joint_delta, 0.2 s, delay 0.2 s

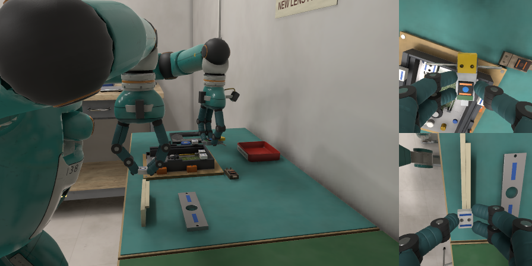R joints 106 80 -59 142 109 -92 83, 322 -188 108, 0 -1 -100, 100 8 0, 14, tips 0 -16 146, 12 16 146, -12 15 146. L joints 106 49 -63 97 -85 100 3, 491 78 82, -5 0 -100, 36 -93 -2, 19, tips 0 19 145, 12 -17 146, -12 -18 146. Torso joints 407. Base. Camera 372 -767 324, 10 96 -26, 99 -10 0

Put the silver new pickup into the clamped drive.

R500500500500500500500486t500506497i500496499m500495499 L496514502529519501689485t500489497i500511496m500510497 B500500500
